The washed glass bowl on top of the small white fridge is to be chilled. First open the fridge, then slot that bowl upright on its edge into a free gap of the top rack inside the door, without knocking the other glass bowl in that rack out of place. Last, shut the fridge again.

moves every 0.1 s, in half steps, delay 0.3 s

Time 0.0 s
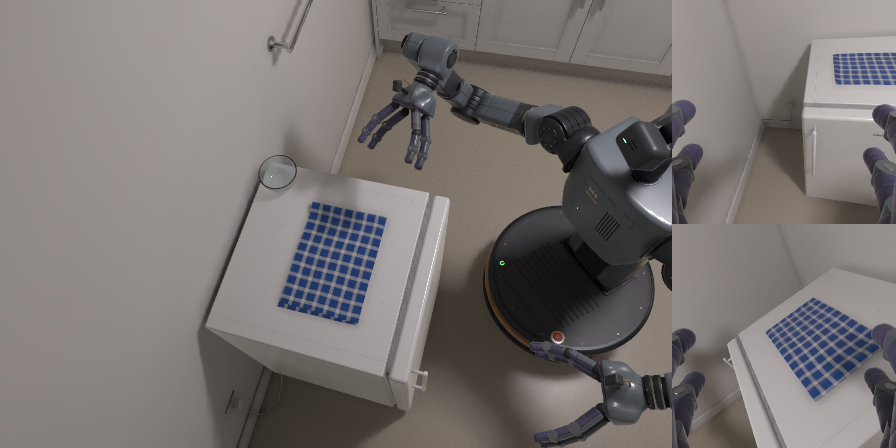C564 R492786433448538423434539564151t522413676i522587676m478587676r478413676e557857515 L560782283410543506513514598151t522588676i522412676m478412676r478588676e677843271

hold
R500498500 L500498500
R500492500e500492500 L500492500e500492500
R500484500e500486500 L500484500e500486500
R500478500e500478500 L502478500e500478500
R500472500e502472500 L500472500e500472500
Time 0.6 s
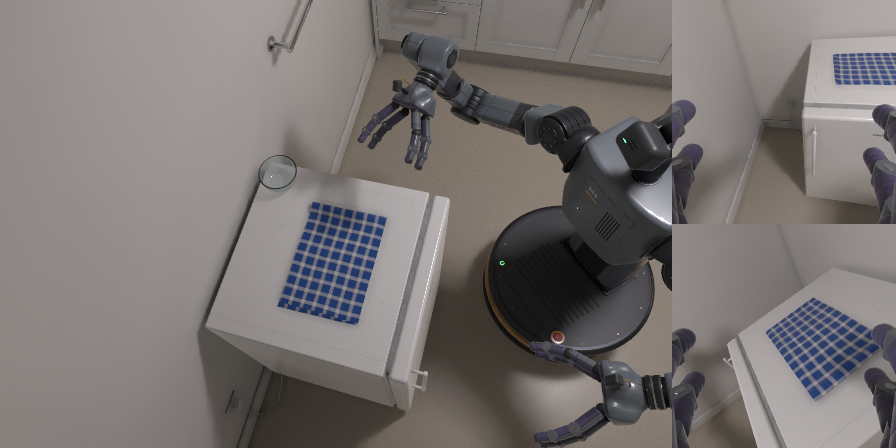C564 R492786433448538423434539564151t522413676i522587676m478587676r478413676e557857515 L560782283410543506513514598151t522588676i522412676m478412676r478588676e677842271

R500464500e502464500 L500464500e500464500
R502458500e500458500 L500456500e500456500
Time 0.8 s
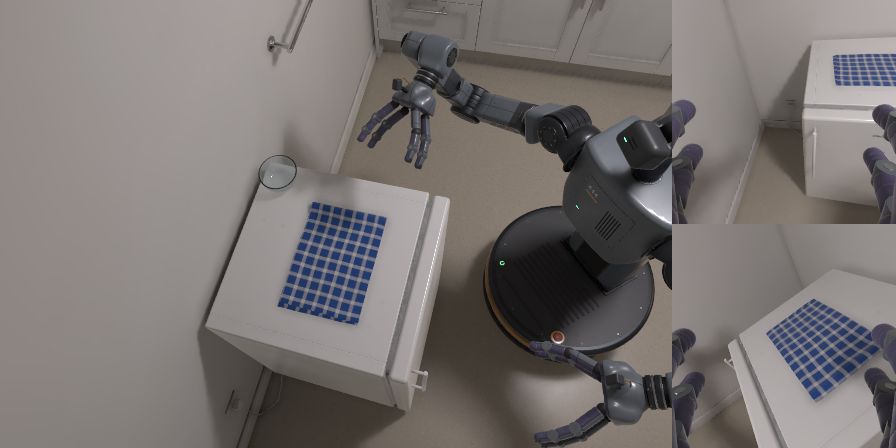C564 R492784433448538423434539564151t522413676i522587676m478587676r478413676e557854515 L560780283410543506513514598151t522588676i522412676m478412676r478588676e677839271

R502452500e498452502 L502450500e500450498
R500448500e495448503 L500448500e501448496
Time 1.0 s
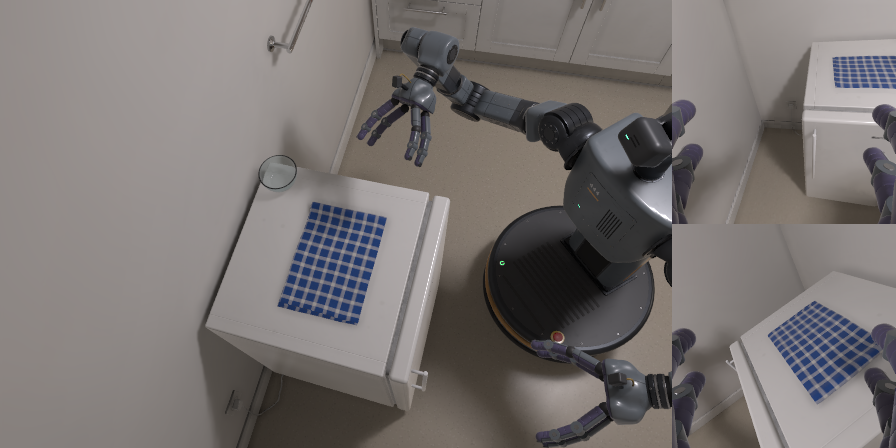C564 R491780433448538423434539564151t522413676i522587676m478587676r478413676e557850515 L560776283410543506513514598151t522588676i522412676m478412676r478588676e677835271

R500454500e498454502 L500454500e500454498
R500460500e500460500 L500460500e500462500
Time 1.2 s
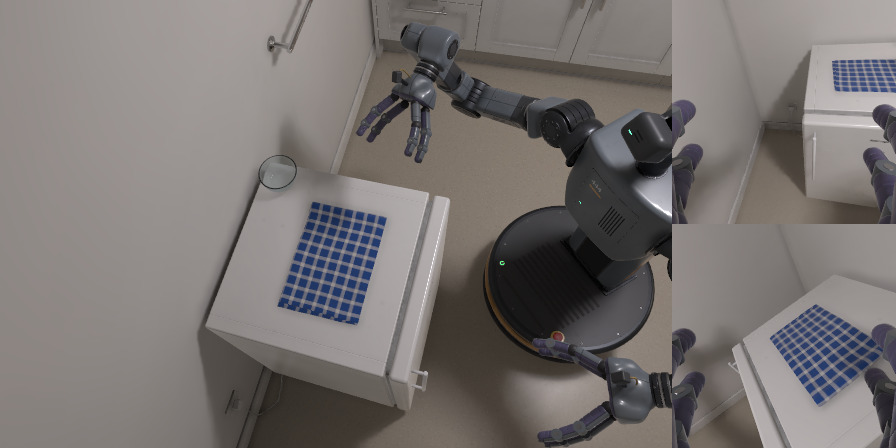C564 R492775433448538423434539564151t522413676i522587676m478587676r478413676e557845515 L560771283410543506513514598151t522588676i522412676m478412676r478588676e677830270

R500460500e500462500 L500462500e500464500
R500462500e500464498 L500464500e500464500
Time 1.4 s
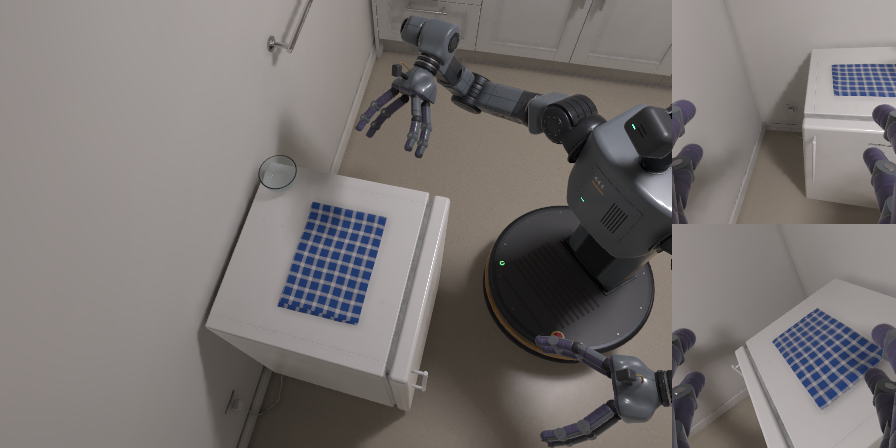C564 R492768433448538423434539564151t522413676i522587676m478587676r478413676e557840515 L560764283410543506513514598151t522588676i522412676m478412676r478588676e677824270

R500460500e500462500 L500462500e500462500
R500462500e500462500 L500462500e500462500
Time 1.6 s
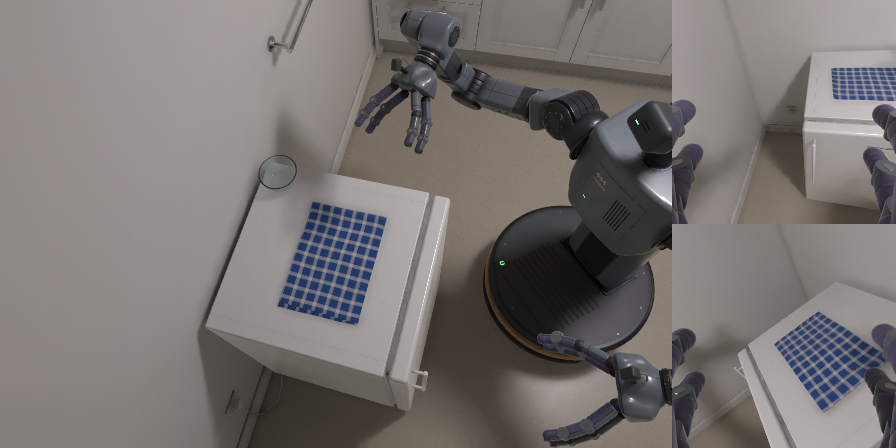C564 R491764433448538423434539564151t522413676i522587676m478587676r478413676e557835515 L560760283410543506513514598151t522588676i522412676m478412676r478588676e677820270

R502462500e500464500 L500462500e500462500
R502462500e500464498 L500462500e500464500
